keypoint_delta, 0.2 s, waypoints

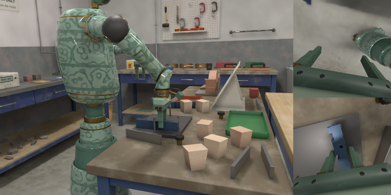R 58 326 1055, -1 100 0, -35 0 -94, 38. L -50 209 1852, 0 100 -1, -36 0 -93, 110. Base. Camera 368, -1 19 98, 100 3 0

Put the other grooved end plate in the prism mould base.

R500480501 L500500500 B500500500
